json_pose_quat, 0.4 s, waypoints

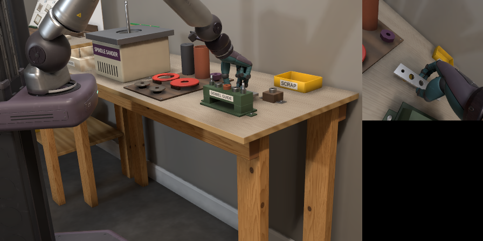R 570 179 27, 0 0 -100, 78 62 0, 29, tips 15 27 124, 24 70 125, 6 70 125, -10 43 56, -22 42 51. Base. Camera 411 -1158 421, -1 94 -34, 100 -1 -6
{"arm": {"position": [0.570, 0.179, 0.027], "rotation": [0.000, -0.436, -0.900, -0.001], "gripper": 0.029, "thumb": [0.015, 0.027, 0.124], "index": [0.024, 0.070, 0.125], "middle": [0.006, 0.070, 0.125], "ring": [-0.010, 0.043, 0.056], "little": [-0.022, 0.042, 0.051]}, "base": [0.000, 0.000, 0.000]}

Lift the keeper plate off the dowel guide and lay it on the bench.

{"arm": {"position": [0.570, 0.179, 0.024], "gripper": 0.015, "thumb": [0.015, 0.031, 0.123], "index": [0.024, 0.067, 0.124], "middle": [0.006, 0.067, 0.124], "ring": [-0.010, 0.042, 0.056], "little": [-0.021, 0.041, 0.051]}}
